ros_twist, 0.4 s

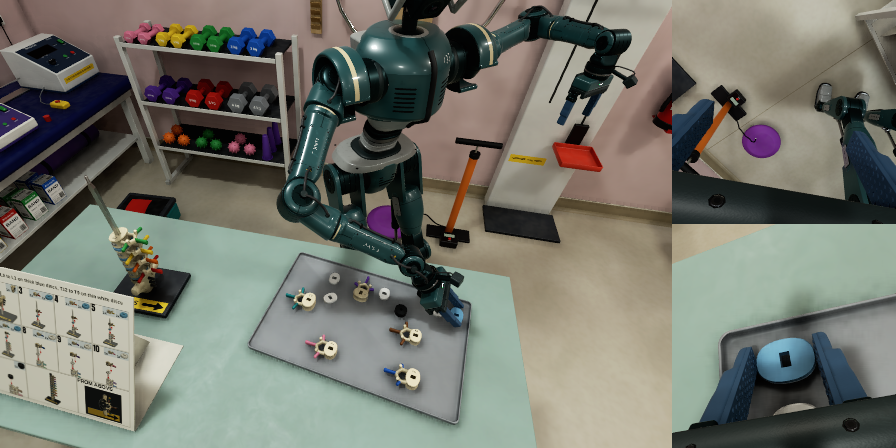R 537 -127 21, 54 46 -71, 65 -76 0, 47. L 294 469 313, 1 0 -100, 0 -100 0, 110. Base. Camera 820 -665 840, -61 36 -70, 49 87 2

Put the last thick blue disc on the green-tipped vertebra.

right_twist: {linear: {x: -0.008, y: -0.007, z: 0.120}, angular: {x: 0.00, y: 0.00, z: 0.00}}
right_gripper: {position: 0.042}
left_twist: {linear: {x: 0.000, y: 0.000, z: 0.000}, angular: {x: 0.00, y: 0.00, z: 0.00}}
left_gripper: {position: 0.110}
cmd_vel: {linear: {x: 0.000, y: 0.000}, angular: {z: 0.000}}
